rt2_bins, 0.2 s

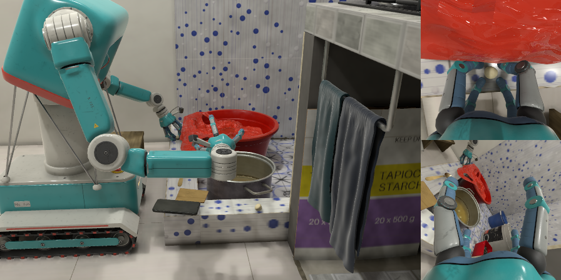R 517 -198 405, 4 100 -7, 94 -1 33, 126, tips 0 -73 123, 72 0 123, 0 72 123, -72 0 123. L 373 538 137, 49 -4 -87, 56 -75 35, 34, tips 0 24 123, 25 0 123, 0 -23 122, -23 0 122. Camera 413 -1346 859, 6 93 -37, 100 -7 0

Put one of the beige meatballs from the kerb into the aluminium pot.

0 128 128 128 128 128 128 0 128 128 128 128 128 128 128 128 128 128 128 128 128 128 128 128 128 128 198 128 126 128 127 128 128 128 130 127 130 128 127
